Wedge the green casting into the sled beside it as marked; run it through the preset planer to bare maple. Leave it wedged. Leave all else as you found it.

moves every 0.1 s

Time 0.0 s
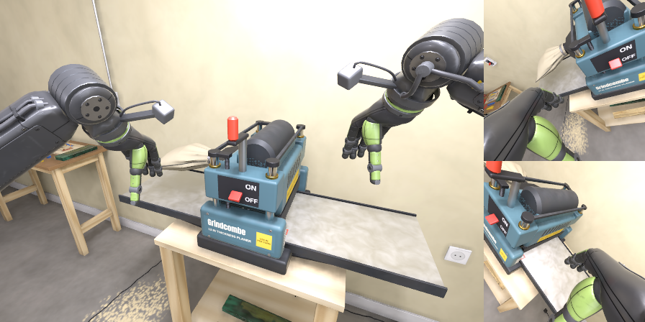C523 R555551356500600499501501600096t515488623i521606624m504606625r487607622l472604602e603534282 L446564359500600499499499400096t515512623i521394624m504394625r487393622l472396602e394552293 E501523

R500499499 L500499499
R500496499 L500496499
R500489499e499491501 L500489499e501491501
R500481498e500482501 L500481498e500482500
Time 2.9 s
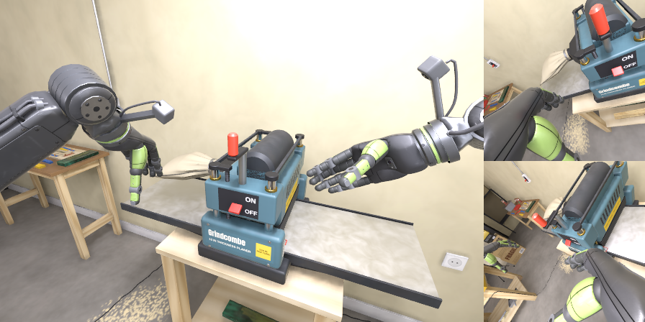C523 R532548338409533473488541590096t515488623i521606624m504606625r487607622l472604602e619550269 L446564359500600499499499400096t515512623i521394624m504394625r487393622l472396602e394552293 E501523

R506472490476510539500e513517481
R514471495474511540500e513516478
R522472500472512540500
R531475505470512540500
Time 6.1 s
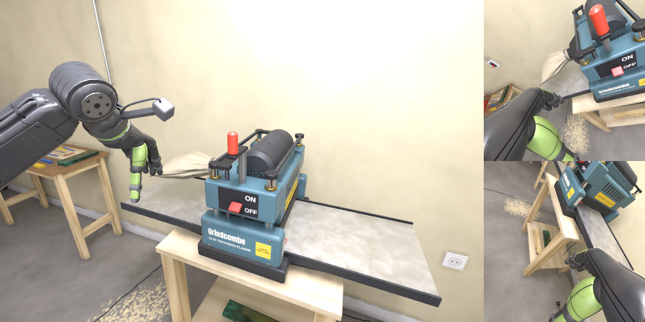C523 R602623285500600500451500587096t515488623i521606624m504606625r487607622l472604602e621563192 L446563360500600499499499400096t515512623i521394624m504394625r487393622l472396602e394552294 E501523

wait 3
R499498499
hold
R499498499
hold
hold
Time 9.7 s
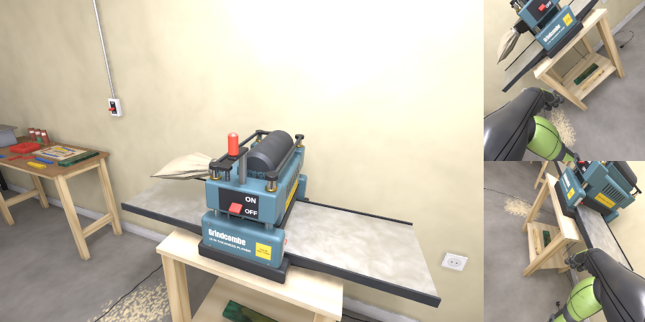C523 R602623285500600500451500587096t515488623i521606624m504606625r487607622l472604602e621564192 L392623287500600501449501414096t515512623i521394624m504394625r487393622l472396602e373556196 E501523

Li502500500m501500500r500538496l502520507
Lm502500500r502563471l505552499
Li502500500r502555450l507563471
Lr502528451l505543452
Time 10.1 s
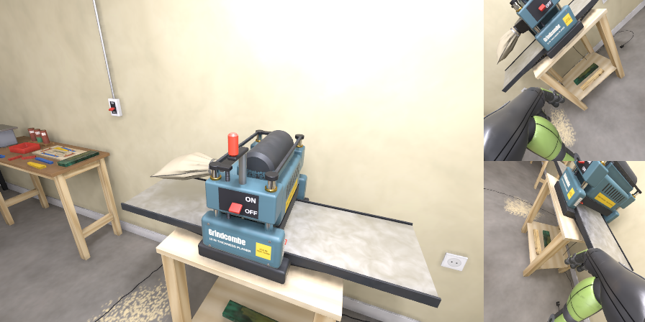C523 R602623285500600500451500587096t515488623i521606624m504606625r487607622l472604602e621564192 L392623287500600501449501414096t515512623i523394624m506394625r489455596l477447601e373556196 E501523

Lr501505472l502514460
Ll501500484
Lr500499497l501500498
Lr500500498l501500498
Ri501500500r500492501l500499501 Ll500499497
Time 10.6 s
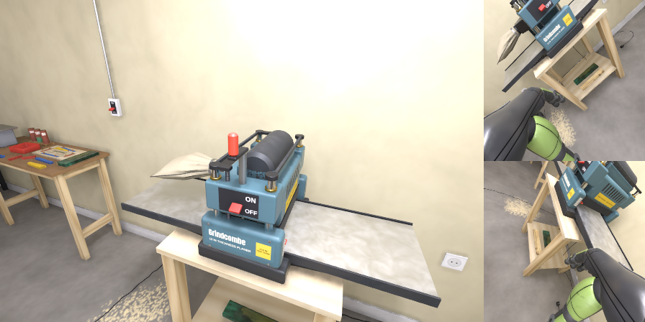C523 R602623285500600500451500587096t515488623i521606624m504606625r487607622l472604602e621564192 L392623287500600501449501414096t515512623i524395624m506394625r490459567l479462562e373556196 E501523

Ri502500500m501500500r500462496l502480507
Rm502500500r502437471l505448499
Ri502500500m502500500r502446450l507437471
Rr502472451l505457452
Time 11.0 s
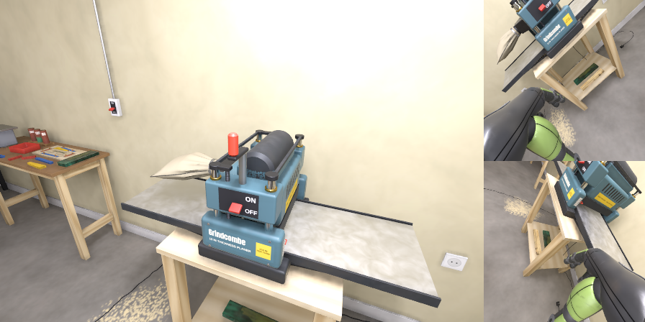C523 R602623285500600500451500587096t515488623i523605624m506606625r489545596l477553601e621564192 L392623287500600501449501414096t515512623i524395624m506394625r490460566l479461560e373556196 E501523

Rr501495472l502486460
Rl500500484
Rr500501497l501500498
Rr500500498l501500498 E507501
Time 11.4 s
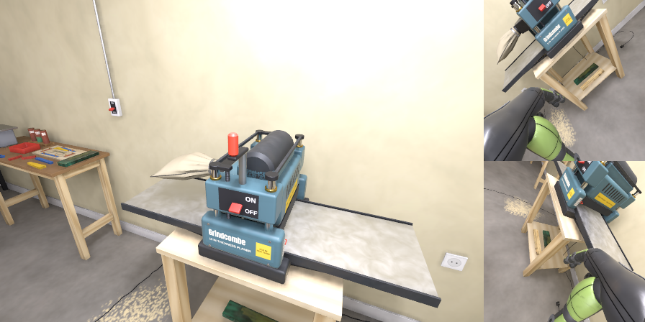C523 R602623285500600500451500587096t515488623i524605624m506606625r490540568l478538563e621564192 L392623287500600501449501414096t515512623i524395624m506394625r490460566l479461560e373556196 E501523

E529504
Rl500501497 E560509
E594515
E621519
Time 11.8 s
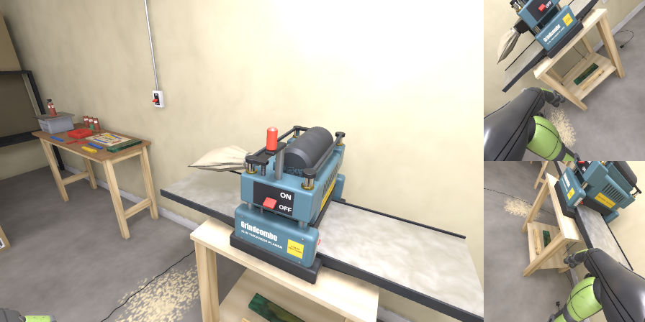C525 R612623263500600500469500595096t515488623i524605624m506606625r490540566l479539560e612563168 L407623307500600501433501426096t515512623i524395624m506394625r490460566l479461560e369555222 E513525

E637522
E639522
E628520
E604516
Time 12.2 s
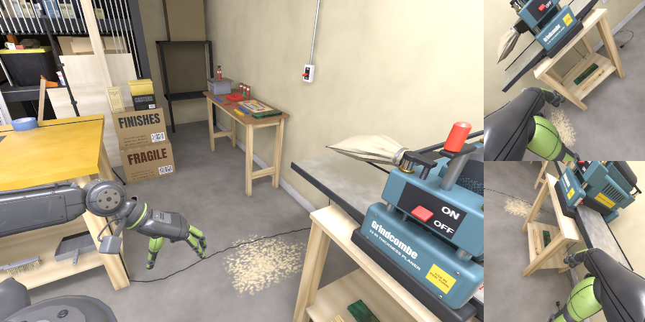C530 R613621194500600500527500596096t515488623i524605624m506606625r490540566l479539560e561561115 L466620344500600500403501475096t515512623i524395624m506394625r490460566l479461560e388553293 E546530

E570511
hold
hold
hold
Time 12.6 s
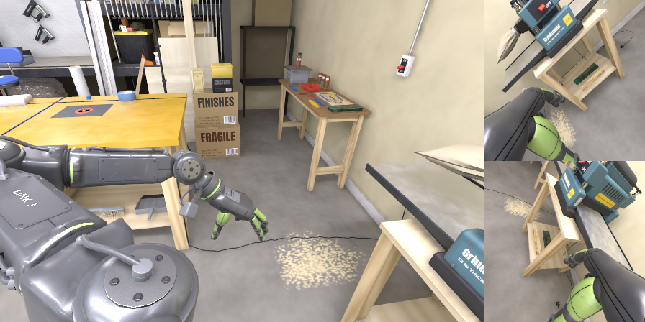C532 R602620167500600500549500587096t515488623i524605624m506606625r490540566l479539560e532560103 L495619348501600500400501499096t515512623i524395624m506394625r490460566l479461560e407552317 E560532

hold
hold
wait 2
B500501499
B501504498
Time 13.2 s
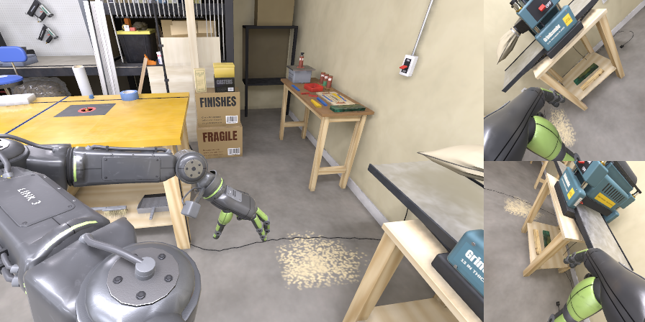C532 R602620167500600500549500587096t515488623i524605624m506606625r490540566l479539560e532560103 L496619348501600500400501499096t515512623i524395624m506394625r490460566l479461560e407552318 E560532

B503509496
B505513494
B506517492
B508522490
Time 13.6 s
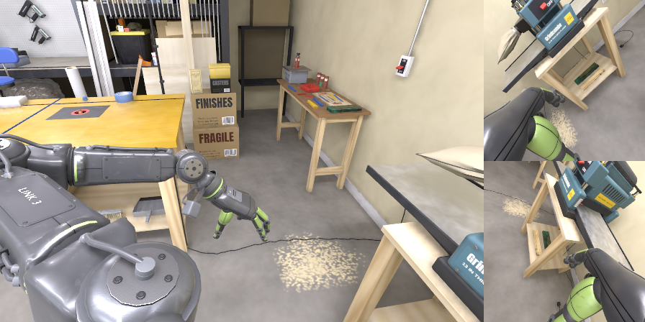C532 R602620167500600500549500587096t515488623i524605624m506606625r490540566l479539560e532560102 L496619348500600500400500499096t515512623i524395624m506394625r490460566l479461560e407552317 E560532

B509526488
B510530487
B511533485
B513537483
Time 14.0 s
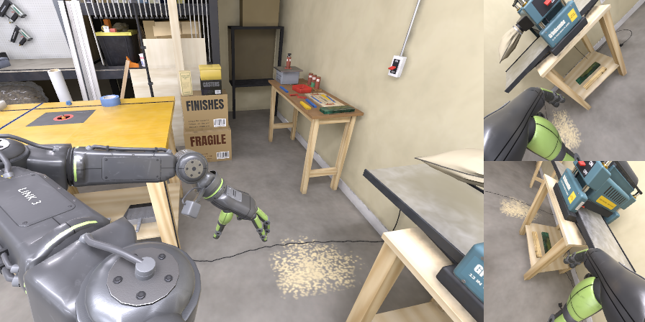C532 R602620167500600500549500587096t515488623i524605624m506606625r490540566l479539560e533560102 L496619348501600501400501499096t515512623i524395624m506394625r490460566l479461560e407552316 E560532

B515541481
B516544480
B517548478
B518551476
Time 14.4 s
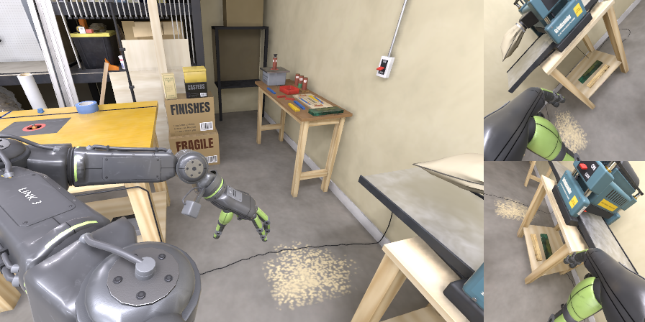C532 R602620167500600500549500587096t515488623i524605624m506606625r490540566l479539560e533560101 L496619348500600501400500499096t515512623i524395624m506394625r490460566l479461560e407552315 E560532

B519553475
B520555474
B522558473
B523561472
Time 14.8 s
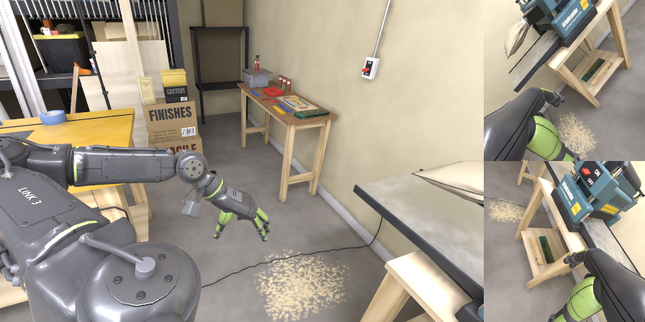C532 R602620167500600500549500587096t515488623i524605624m506606625r490540566l479539560e534560100 L496619348501600501400501499096t515512623i524395624m506394625r490460566l479461560e407552314 E560532

B523563471
B523565470
B524566469
B525567469
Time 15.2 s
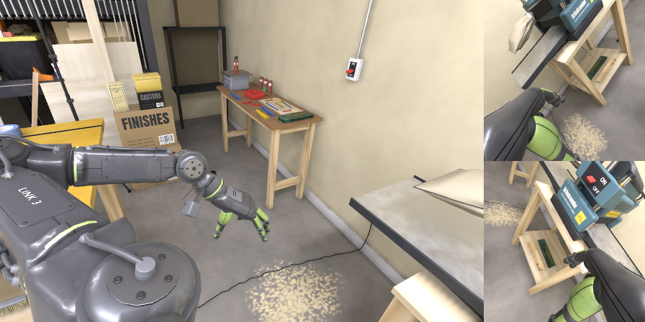C532 R602620167500600500549500587096t515488623i524605624m506606625r490540566l479539560e534560100 L496619348501600500400501499096t515512623i524395624m506394625r490460566l479461560e407552313 E560532

B525568468
B525568468
B526569468
B526569468
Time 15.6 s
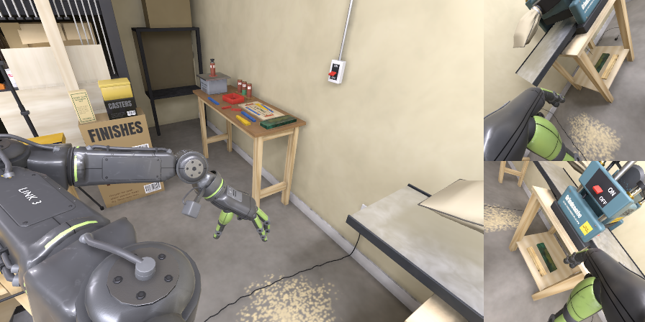C532 R602620167500600500549500587096t515488623i524605624m506606625r490540566l479539560e534560099 L496619348501600500400501499096t515512623i524395624m506394625r490460566l479461560e407552313 E560532

B525569468
B525568468
B525568468
B525568468
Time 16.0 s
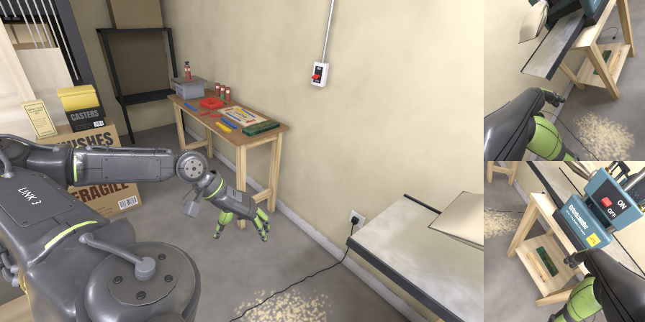C532 R602620167500600500549500587096t515488623i524605624m506606625r490540566l479539560e534560099 L496619348501600500400501499096t515512623i524395624m506394625r490460566l479461560e407552313 E560532

B524567469
B524564470
B523563471
B523561472
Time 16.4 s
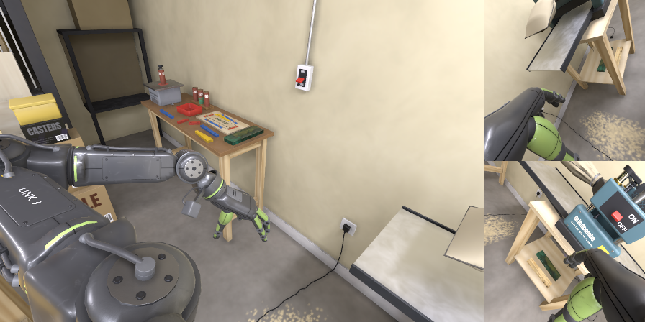C532 R602620167500600500549500587096t515488623i524605624m506606625r490540566l479539560e534560099 L496620348501600500400501499096t515512623i524395624m506394625r490460566l479461560e407552313 E560532

B521559473
B521557473
B519554475
B518550477
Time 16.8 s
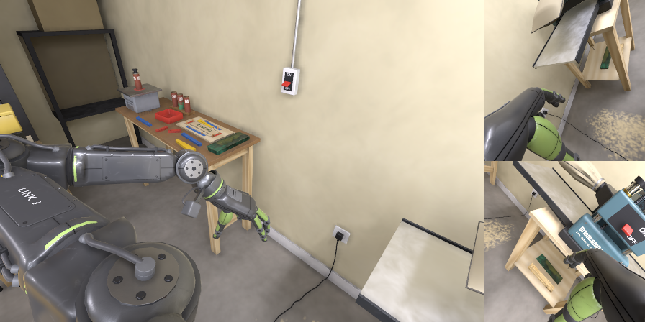C532 R602619167500600500549500587096t515488623i524605624m506606625r490540566l479539560e533560100 L496620348501600500400501499096t515512623i524395624m506394625r490460566l479461560e407552314 E560532

B517548478
B517545479
B515541481
B513538482
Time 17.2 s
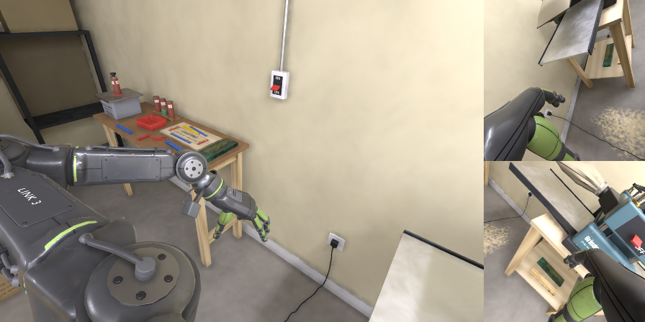C532 R602620167500600500549500587096t515488623i524605624m506606625r490540566l479539560e533560100 L496620348501600500400501499096t515512623i524395624m506394625r490460566l479461560e407552315 E560532

B512534484
B511530486
B509526488
B507523490
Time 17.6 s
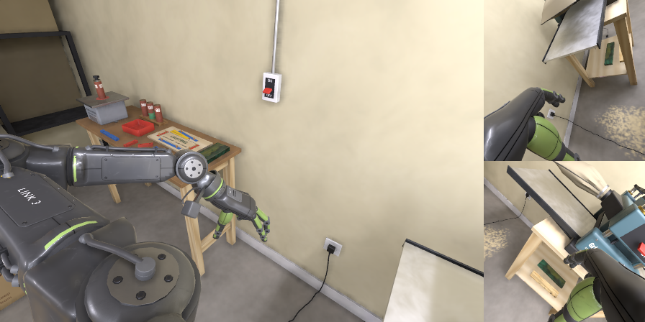C532 R602620167500600500549500587096t515488623i524605624m506606625r490540566l479539560e532560101 L496620348501600500400501499096t515512623i524395624m506394625r490460566l479461560e407552316 E560532

B506518492
B505514493
B504509495
B502505497
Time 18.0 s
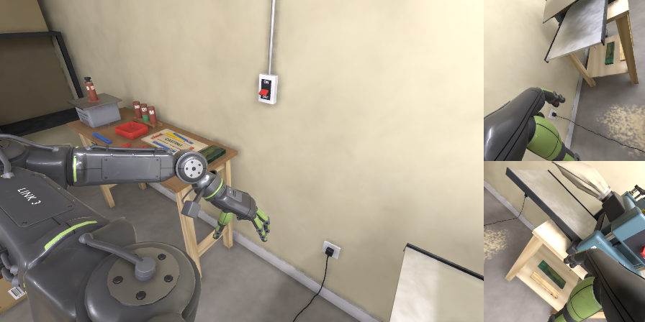C532 R602619167500600500549500587096t515488623i524605624m506606625r490540566l479539560e532560102 L496620348501600500400501499096t515512623i524395624m506394625r490460566l479461560e407552317 E560532

B500503500
B499504501
B499507502
B498512502
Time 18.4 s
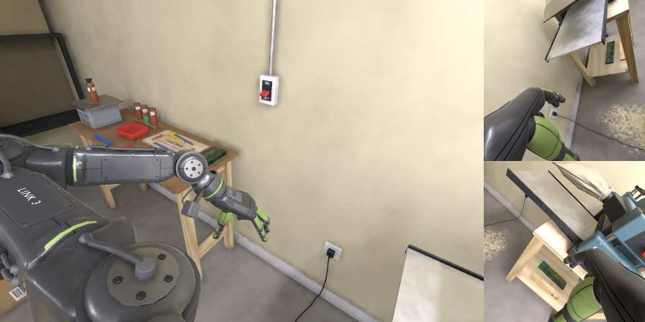C532 R601620167500600500549500587096t515488623i524605624m506606625r490540566l479539560e531560103 L495619348500600501400500499096t515512623i524395624m506394625r490460566l479461560e407552318 E560532

B497516503
B497521503
B496525504
B495529505
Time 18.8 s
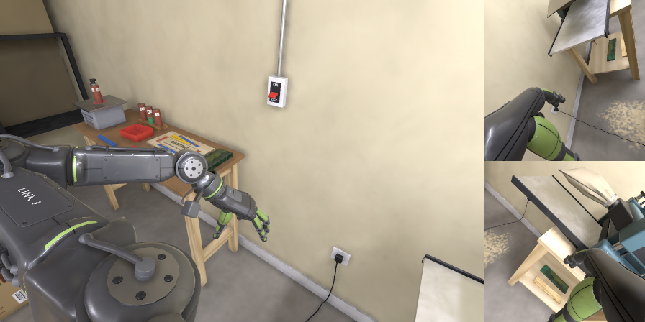C532 R601620167500600500549500587096t515488623i524605624m506606625r490540566l479539560e532560102 L495619348500600500400500499096t515512623i524395624m506394625r490460566l479461560e408552317 E560532

B495532506
B495535507
B494539507
B493543508
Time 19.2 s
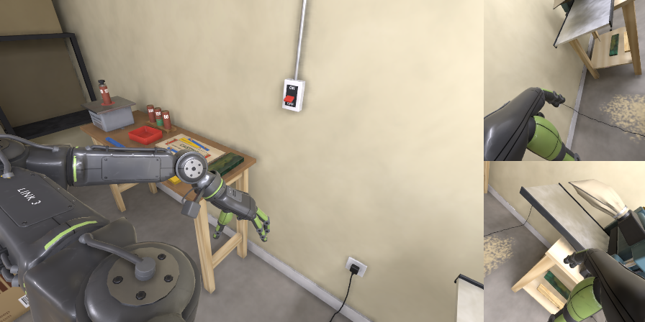C532 R601620167500600500549500587096t515488623i524605624m506606625r490540566l479539560e532560101 L495619348500600501400500499096t515512623i524395624m506394625r490460566l479461560e408552317 E560532

B492547508
B491549509
B491552509
B491555510
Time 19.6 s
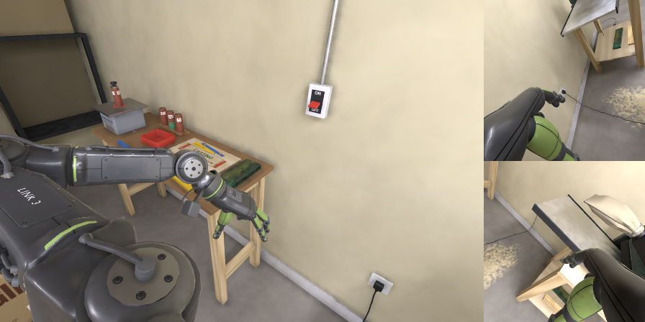C532 R602620167500600500549500587096t515488623i524605624m506606625r490540566l479539560e533560101 L496619348501600500400501499096t515512623i524395624m506394625r490460566l479461560e409552316 E560532

B491557510
B490560511
B490562511
B489564512
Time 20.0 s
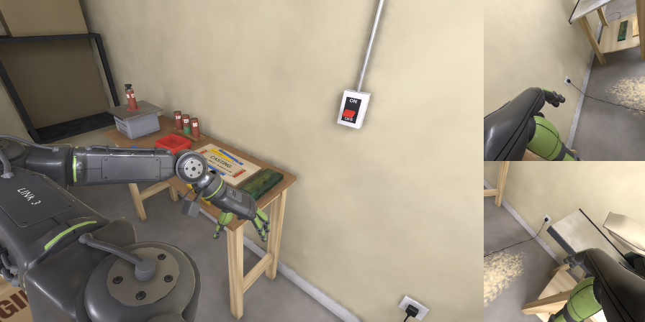C532 R601620167500600500549500587096t515488623i524605624m506606625r490540566l479539560e533560100 L495619348500600500400500499096t515512623i524395624m506394625r490460566l479461560e409552316 E560532

B489565512
B489566512
B489568512
B488569512
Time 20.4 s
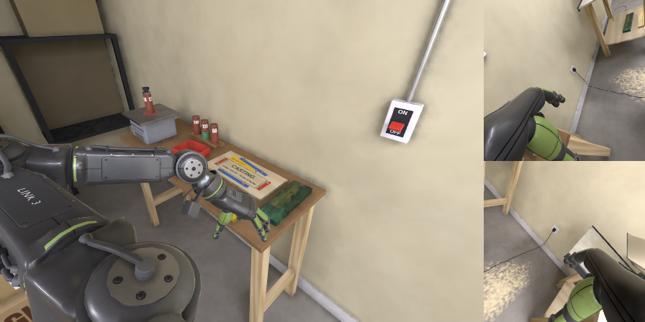C532 R601620167500600500549500587096t515488623i524605624m506606625r490540566l479539560e533560100 L495619348500600500400500499096t515512623i524395624m506394625r490460566l479461560e409552315 E560532

B488570512
B488570512
B488570513
B488569513
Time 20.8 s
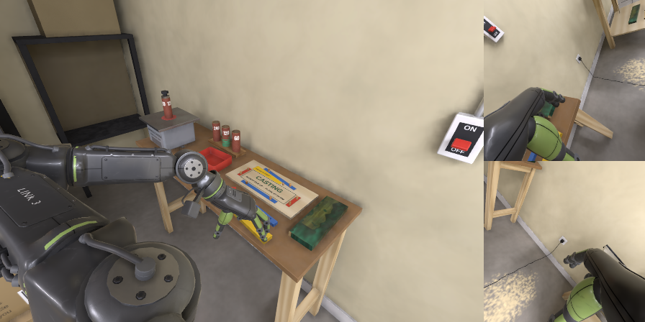C532 R602620167500600500549500587096t515488623i524605624m506606625r490540566l479539560e533560099 L496619348501600500400501499096t515512623i524395624m506394625r490460566l479461560e410552315 E560532

B489569513
B489569512
B489567512
B489566512
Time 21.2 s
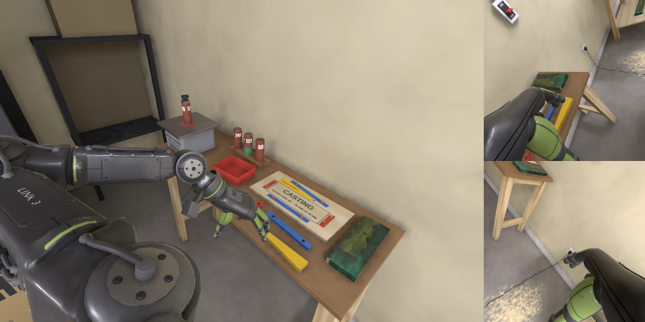C532 R602620167500600500549500587096t515488623i524605624m506606625r490540566l479539560e533560099 L496620348501600500400501499096t515512623i524395624m506394625r490460566l479461560e410552315 E560532

B489564512
B489563511
B489561511
B490559510
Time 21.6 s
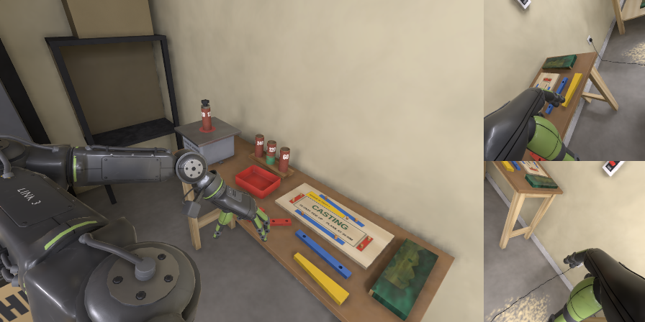C532 R602620167500600500549500587096t515488623i524605624m506606625r490540566l479539560e533560100 L496619348501600500400501499096t515512623i524395624m506394625r490460566l479461560e409552316 E560532

B491557510
B491554510
B491551510
B492548508
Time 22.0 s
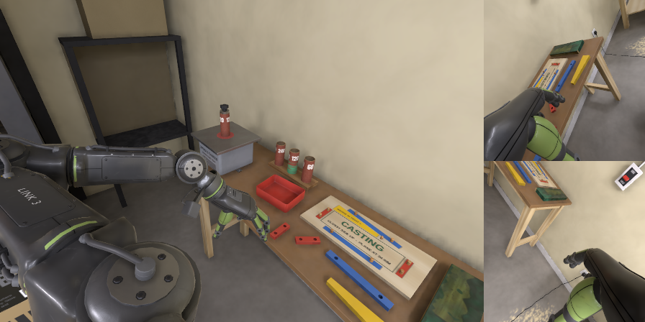C532 R602620167500600500549500587096t515488623i524605624m506606625r490540566l479539560e533560100 L496620348501600500400501499096t515512623i524395624m506394625r490460566l479461560e409552316 E560532

B493545507
B493541507
B494538507
B495534507
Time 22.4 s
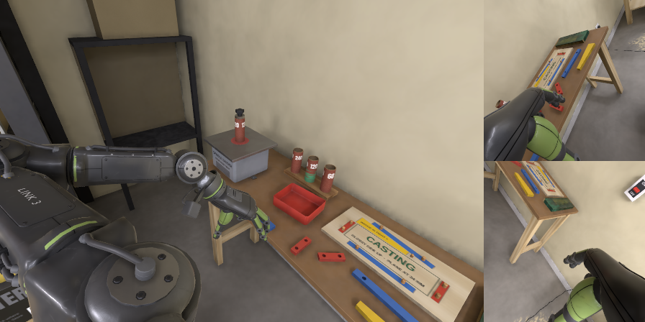C532 R602620167500600500549500587096t515488623i524605624m506606625r490540566l479539560e533560101 L496620348501600500400501499096t515512623i524395624m506394625r490460566l479461560e409552316 E560532

B495531506
B495526505
B496523504
B497519503
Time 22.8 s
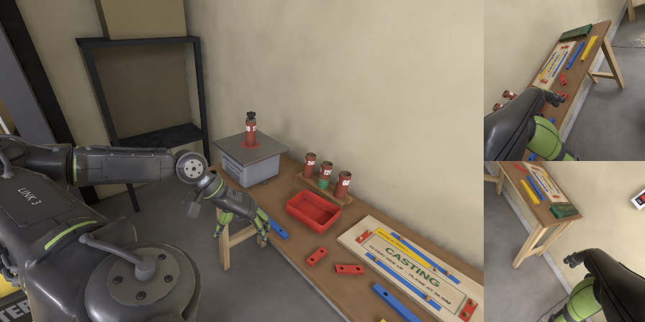C532 R602620167500600500549500587096t515488623i524605624m506606625r490540566l479539560e533560102 L496620348501600500400501499096t515512623i524395624m506394625r490460566l479461560e408552317 E560532

B498514502
B499510502
B499506502
hold
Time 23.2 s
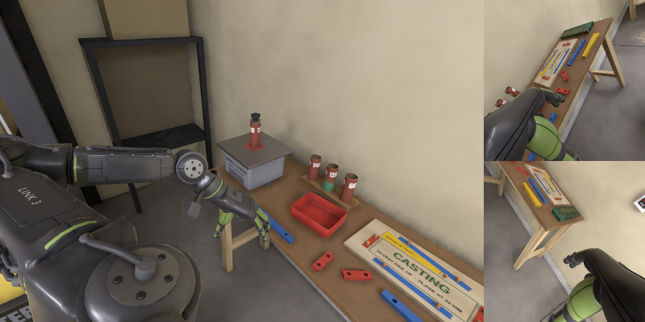C532 R602620167500600500549500587096t515488623i524605624m506606625r490540566l479539560e532560102 L496620348501600500400501499096t515512623i524395624m506394625r490460566l479461560e407552317 E560532

hold
hold
hold
hold
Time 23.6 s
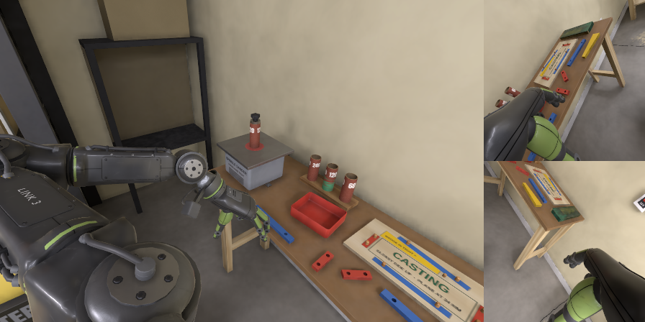C532 R602620167500600500549500587096t515488623i524605624m506606625r490540566l479539560e532560103 L496619348501600500400501499096t515512623i524395624m506394625r490460566l479461560e407552318 E560532

hold
B501501500
B506505501
B515512503
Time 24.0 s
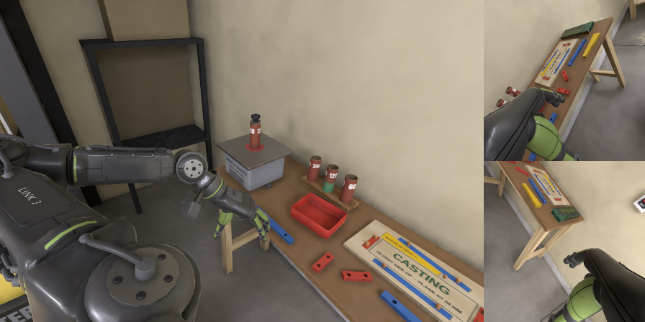C532 R602620167500600500549499587096t515488623i524605624m506606625r490540566l479539560e532560103 L496619349501600501400501499096t515512623i524395624m506394625r490460566l479461560e407552319 E560532

B524521505
B533528507
B540534508
B545538509
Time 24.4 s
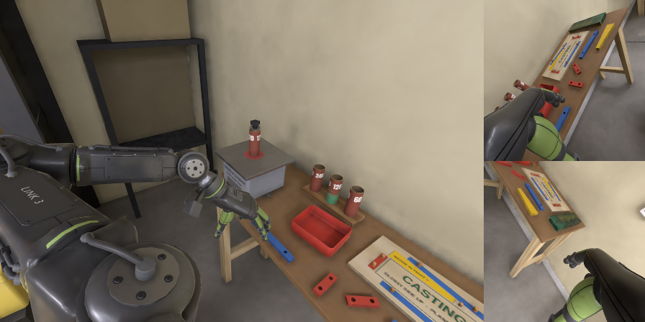C532 R602620168500600500549500587096t515488623i524605624m506606625r490540566l479539560e531560100 L496620349500600500400500499096t515512623i524395624m506394625r490460566l479461560e407552317 E560532

B548541509
B549542509
B549542510
B547540510
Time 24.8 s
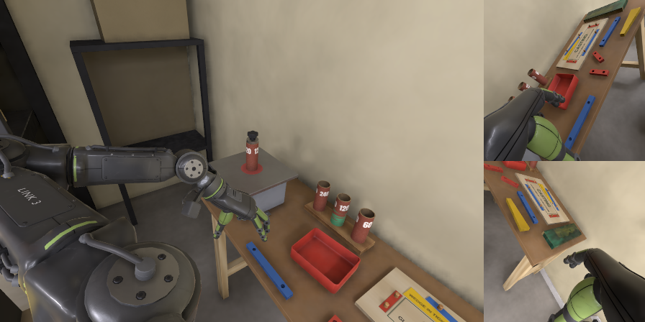C532 R602620167500600500549500587096t515488623i524605624m506606625r490540566l479539560e530560099 L496619348501600500400501499096t515512623i524395624m506394625r490460566l479461560e406552315 E560532

B544537509
B538532507
B531526506
B522519504
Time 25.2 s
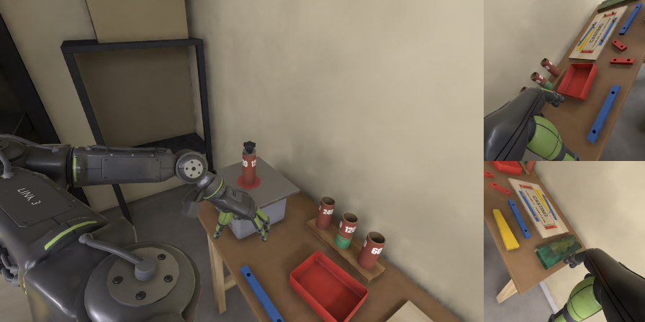C533 R601619166500600499549500587096t515488623i524605624m506606625r490540566l479539560e530560099 L495620347500600500400500499096t515512623i524395624m506394625r490460566l479461560e406552315 E560532

B513511503
hold
hold
hold
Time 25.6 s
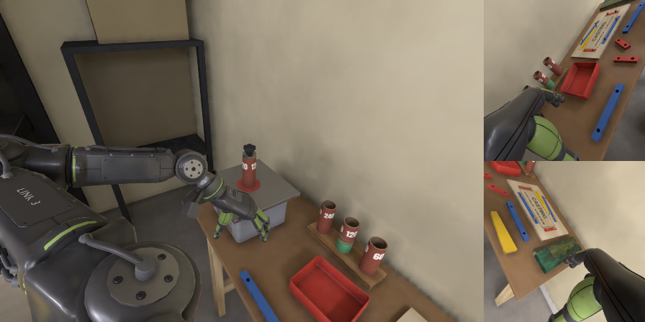C532 R602620167500600500550500587096t515488623i524605624m506606625r490540566l479539560e532560103 L496619348501600500400501499096t515512623i524395624m506394625r490460566l479461560e407552318 E560532

hold
hold
hold
hold
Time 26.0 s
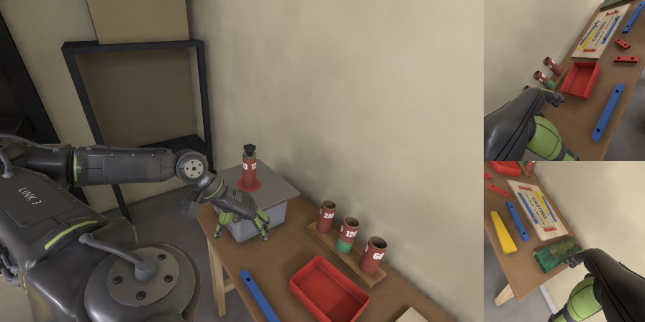C532 R602620167500600500549500587096t515488623i524605624m506606625r490540566l479539560e532560102 L496620348500600500400500499096t515512623i524395624m506394625r490460566l479461560e407552318 E560532

hold
hold
E496501
E479508
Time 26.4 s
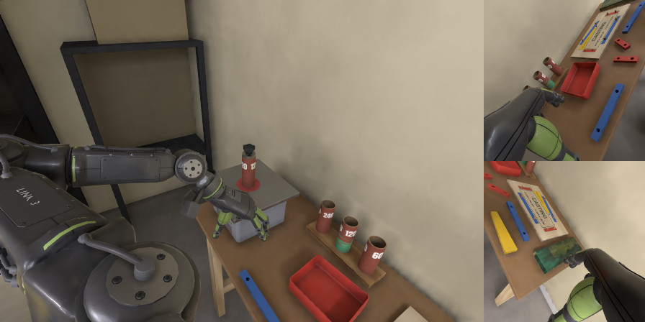C532 R602620168500600500549500587096t515488623i524605624m506606625r490540566l479539560e533560103 L495619348501600500400501498096t515512623i524395624m506394625r490460566l479461560e406552317 E560532

E450520
E416534
E386545
E366553
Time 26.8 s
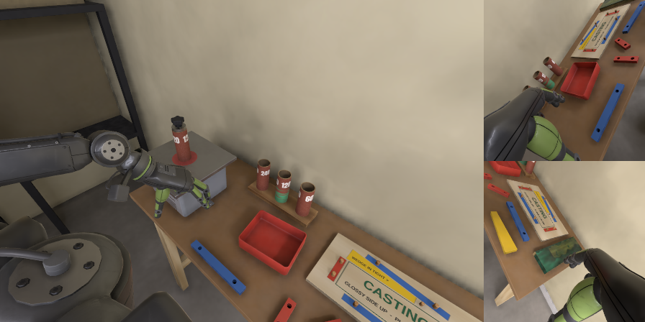C541 R616616209500600500515500599096t515488623i524605624m506606625r490540566l479539560e574557124 L452616340500600501407501463096t515512623i524395624m506394625r490460566l479461560e380549280 E539541

E358556
E365554
E385546
E417534
